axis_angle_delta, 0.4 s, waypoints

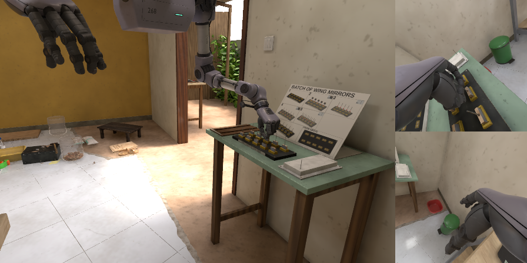R 454 -448 374, -8 16 -98, 93 37 -1, 96, tips 15 -12 123, 26 105 124, 5 106 125, -16 106 122, -40 102 103. L 378 306 47, 9 -3 -100, -93 36 -9, 0, tips 15 -40 108, 21 -51 110, 5 -45 63, -12 -43 55, -28 -41 51. Base. Camera 914 -556 384, -72 62 -30, 65 76 1

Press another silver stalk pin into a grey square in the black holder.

right position: 0.0 0.0 0.0; thumb: 0.0 0.0 0.0
left position: 0.1 -0.1 -0.6; thumb: 0.2 -0.8 -0.4; index: -0.1 0.9 -0.6; middle: 0.0 0.0 0.0; ring: 0.0 0.0 0.0; little: 0.0 0.1 0.1
base: 0.0 0.0 0.0
